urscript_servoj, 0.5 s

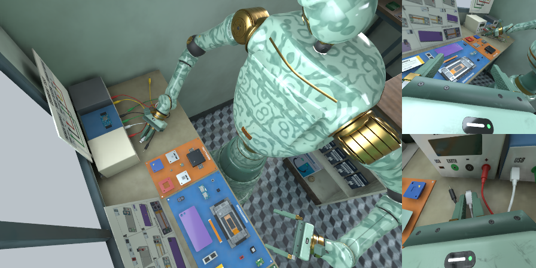R joints 13 47 -49 84 -13 -14 -109, 479 -300 15, 79 25 -56, 30 -95 0, 15. L joints -46 40 25 111 -71 66 -114, 263 330 176, 54 -79 -29, -82 -58 3, 110. Torso joints 479. Base. Camera 536 181 961, -29 -34 -90, -84 54 7
servoj([0.2268, 0.8230, -0.8550, 1.4712, -0.2196, -0.2388, -1.9100]) # right
rq_move(221) # right
servoj([-0.7966, 0.7057, 0.4309, 1.9354, -1.2410, 1.1600, -1.9962]) # left
rq_move(0) # left
set_torso([0.479])
set_base([0.000, 0.000, 0.0000])

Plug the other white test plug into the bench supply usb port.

servoj([0.2308, 0.8004, -0.8326, 1.6208, -0.0795, -0.5206, -1.8746]) # right
rq_move(255) # right
servoj([-0.7970, 0.7059, 0.4318, 1.9347, -1.2403, 1.1614, -1.9973]) # left
